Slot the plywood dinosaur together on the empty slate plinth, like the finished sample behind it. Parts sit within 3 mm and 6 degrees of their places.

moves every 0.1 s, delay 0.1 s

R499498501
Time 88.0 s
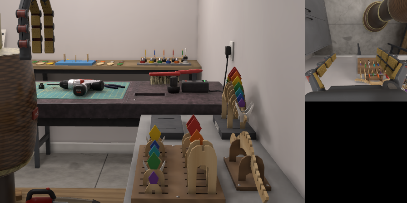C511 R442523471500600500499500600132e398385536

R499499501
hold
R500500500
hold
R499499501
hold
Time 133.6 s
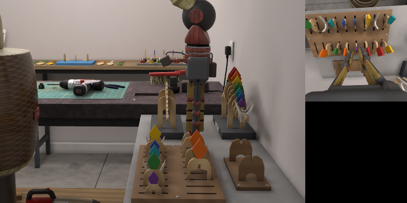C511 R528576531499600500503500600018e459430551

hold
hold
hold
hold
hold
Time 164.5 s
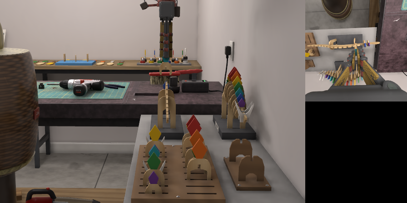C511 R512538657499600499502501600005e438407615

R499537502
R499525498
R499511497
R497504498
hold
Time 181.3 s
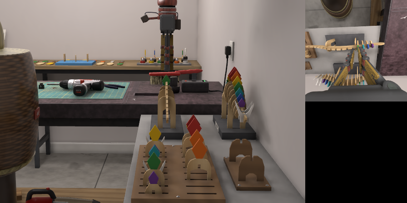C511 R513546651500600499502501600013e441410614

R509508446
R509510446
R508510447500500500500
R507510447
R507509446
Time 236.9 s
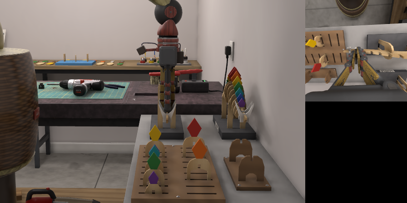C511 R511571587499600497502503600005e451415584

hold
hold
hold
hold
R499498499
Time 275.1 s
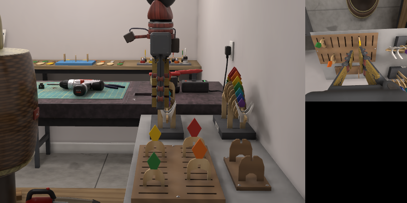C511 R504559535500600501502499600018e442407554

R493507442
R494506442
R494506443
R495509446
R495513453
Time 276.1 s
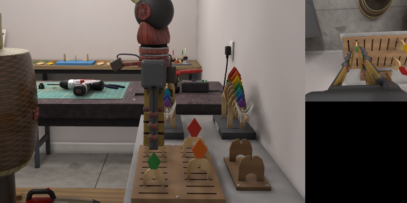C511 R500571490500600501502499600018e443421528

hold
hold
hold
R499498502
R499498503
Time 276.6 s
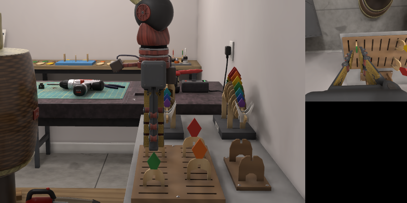C511 R500571490500600500502500600018e443421528

R499498503
hold
hold
hold
R499504501
R499511501
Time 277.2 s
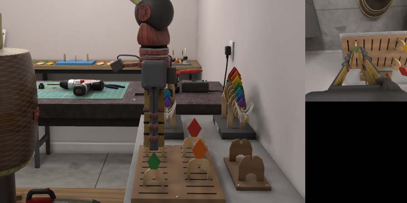C511 R500571491500600500502500600018e444421528

R499517501
R499516500
R499510501
hold
hold
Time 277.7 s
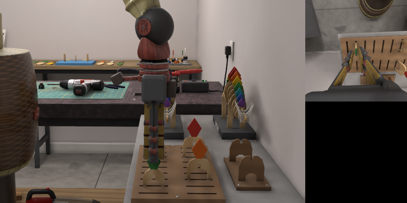C511 R500579490499600500502500600018e446427527

R498497501500500500482
hold
hold
hold
hold
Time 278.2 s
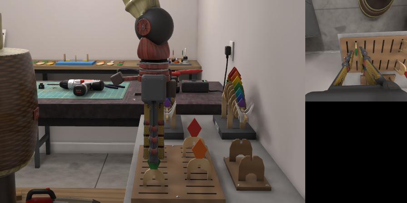C511 R500579490500600500502500600013e446426527

hold
hold
hold
hold
hold
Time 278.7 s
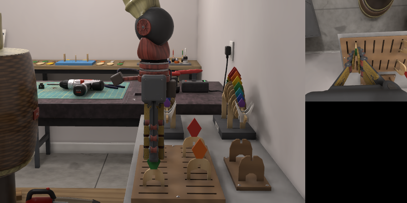C511 R500578491499600500502500600005e446426527

R499496501
R499488501
R499476502
R500462507
R500455515
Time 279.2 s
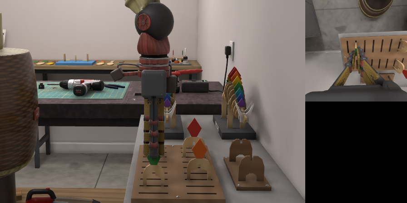C511 R500573491500600500502500600005e443420529

R501461532
R503472548
R504481557
R505483558
R504485557
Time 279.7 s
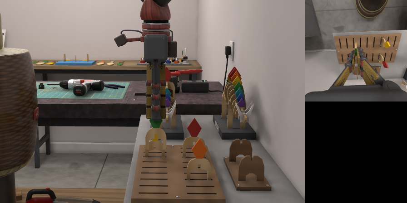C511 R502558508500600500502500600005e440410541

R504484556
R503484557
R504483558
R504484558
R505484557
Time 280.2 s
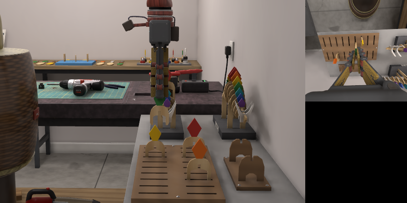C511 R504550537500600499502501600005e437402557

R504484557
R504484557
R504483557
R504483557
R504484557
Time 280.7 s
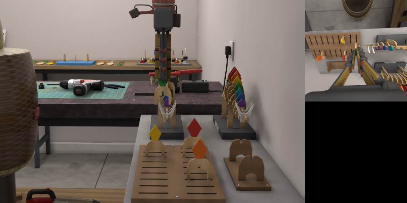C511 R507542570500600499502501600005e434397575

R505484556
R505484556
R505484556
R504489556
R504498552
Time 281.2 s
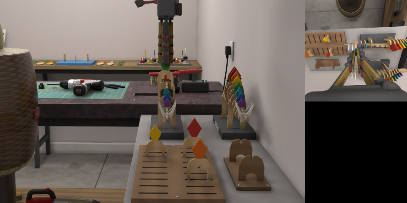C511 R510534599499600499502501600005e432395588

R502519537
R501537520
R500539506
R500528500
R499513498
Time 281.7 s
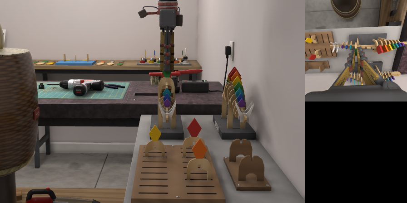C511 R512546614499600499502501600005e439403594

hold
hold
hold
hold
hold
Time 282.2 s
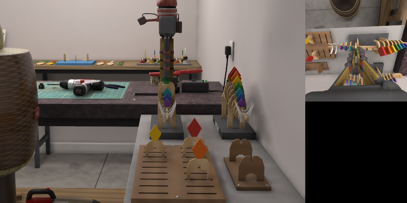C511 R511549613500600500502500600005e441404595

R500499497
hold
R499498497
hold
hold
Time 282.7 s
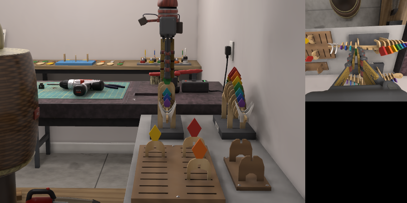C511 R512549613499600500502500600005e441404595

hold
R499501499
R499503499499501500500
R498504499
R499504499
R498505499
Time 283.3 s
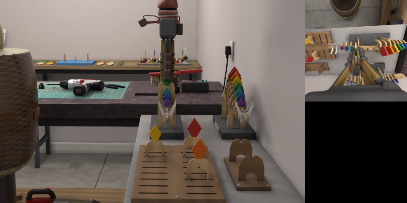C511 R512551613499600499503501600005e442406595

R499505499
R499505499
R499505499
R499505499
R499504499
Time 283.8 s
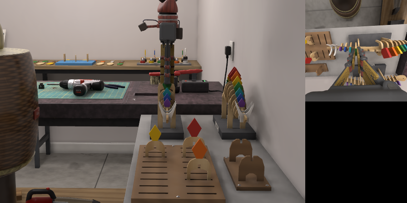C511 R512554613499600499503501600005e443407596

hold
hold
hold
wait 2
R498498499
hold
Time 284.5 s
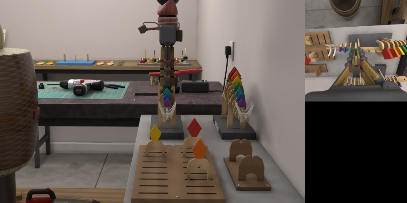C511 R512556613499600499503501600005e444408596

hold
hold
R498500499
R498502499500500500510
R498502499500500500507
hold
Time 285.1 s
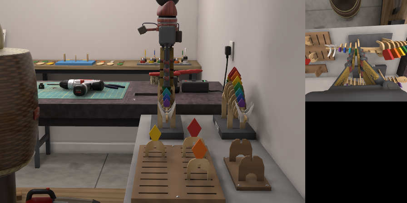C511 R511557613499600499503501600005e444408596

R499498499
hold
hold
hold
hold
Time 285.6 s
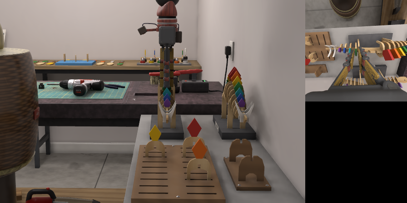C511 R511557613499600499503501600013e444408596

hold
R499489498
R499478497
R498468489
R495467477500500500505
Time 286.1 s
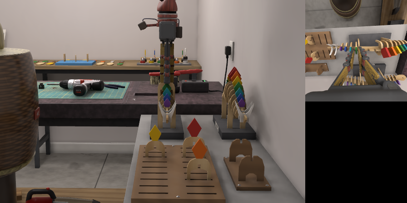C511 R511550611499600499503501600013e440404594

R494481462
R492500451
R492513446
R493514446500500500500
R492514447
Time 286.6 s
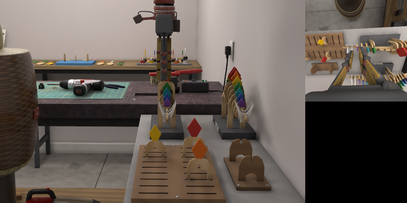C511 R508549588499600500503500600018e438401582

R490514447
R490513447
R491513446
R492514446500500500500
R492515447
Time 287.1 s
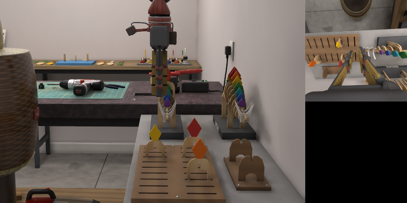C511 R504557561499600501503499600018e440404568

R493516451
R493519458
R495520473
R497519488
R498511498
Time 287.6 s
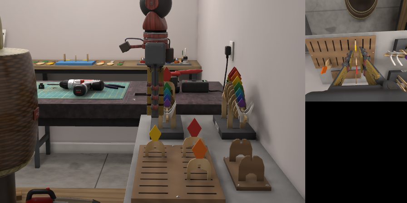C511 R501566543499600501503499600018e443409558

hold
R499498501
hold
hold
hold
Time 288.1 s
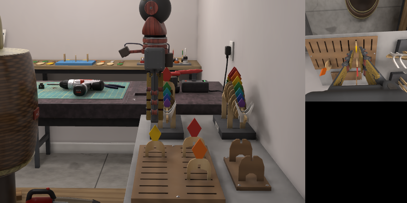C511 R501568543499600500503500600018e445412557

R500499501
R500499502
hold
hold
hold
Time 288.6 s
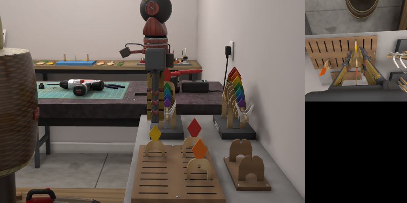C511 R501568543499600500503500600018e445412558

R499505500
R499511500
R499517500500499500500
R500516500
R498511500
hold
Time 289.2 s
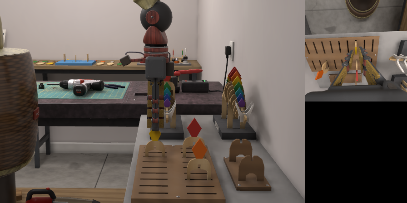C511 R502575543499600500502500600018e448416557

hold
R499498500500500500482
hold
hold
R499499501
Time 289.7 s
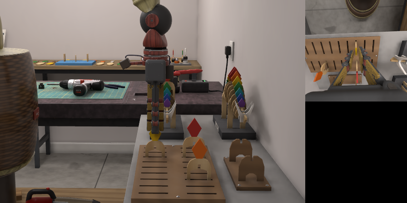C511 R502576543499600500502500600018e449417557

hold
hold
hold
hold
hold
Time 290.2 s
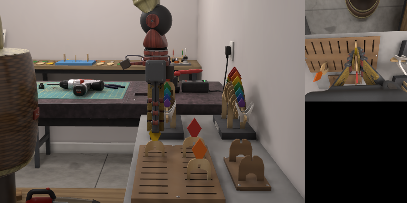C511 R502576543499600500502500600005e449417557

hold
R499497500
R499489500
R499478500
R499465502
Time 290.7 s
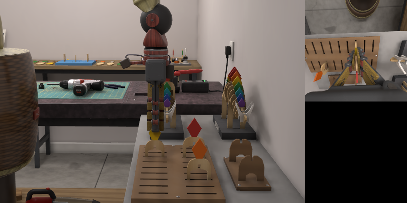C511 R502575543499600500502500600005e448416557

R499456505
R501454517
R503458530
R505466541
R506472547
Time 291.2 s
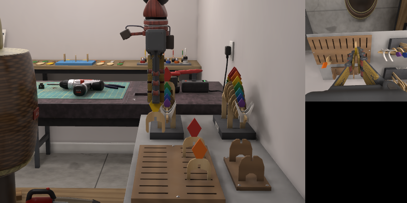C511 R502553551500600500502500600005e437401565

R505476549501500500500
R505476549
R505475548
R505474548
R505475548
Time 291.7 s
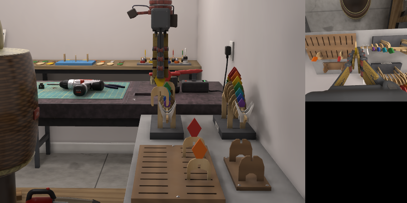C511 R506542574500600499502501600005e433397576

R506476548
R506476548
R506475547
R506476547
R505481547
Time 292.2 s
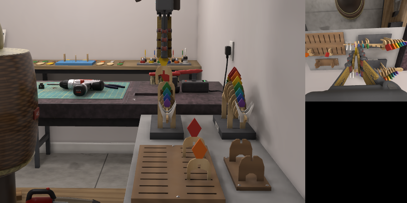C511 R509530599500600499502501600005e429393586

R504499542
R504520534
R502537519
R501542506
R498536498
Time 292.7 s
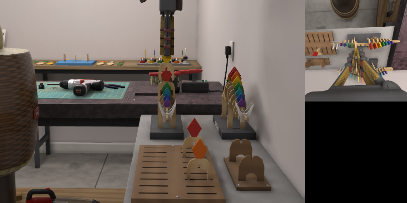C511 R512536620499600499502501600005e436400596

R497524497
R498511498
hold
hold
hold
